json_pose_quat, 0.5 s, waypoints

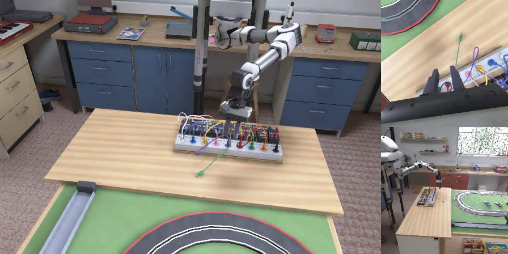R 809 60 186, 17 -5 -98, -30 -95 -1, 28. Base. Camera 1761 23 890, -80 -11 -58, -15 99 2
{"arm": {"position": [0.809, 0.060, 0.186], "rotation": [0.011, 0.984, -0.153, 0.089], "gripper": 0.028}, "base": [0.000, 0.000, 0.000]}

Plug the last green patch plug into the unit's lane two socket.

{"arm": {"position": [0.849, -0.036, 0.047], "rotation": [0.104, 0.889, -0.362, 0.259], "gripper": 0.027}}
